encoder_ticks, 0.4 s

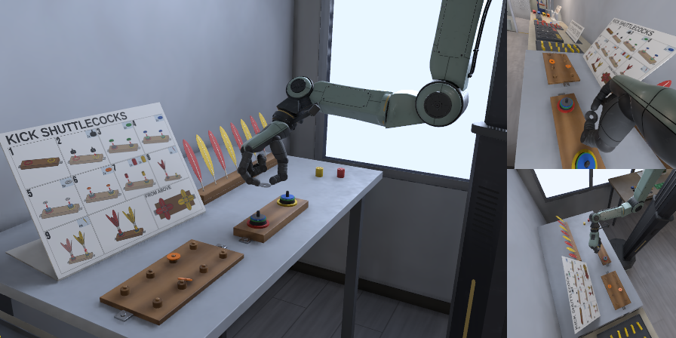R joints -29 -3 97 41 -80 -42, 338 324 921, -32 11 -94, 26 97 3, 12, tips 22 33 130, 24 76 131, 8 53 78, -14 51 69. Torso joints 832. Base. Camera -632 946 1344, 81 -49 -31, -52 -85 1
1722,2020,3149,2509,1141,1567,12,22,33,130,24,76,131,8,53,78,-14,51,69,832,0,0,2048

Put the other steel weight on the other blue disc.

1848,2027,3150,2528,1015,1447,0,22,36,128,24,72,129,8,53,78,-13,51,69,832,0,0,2048
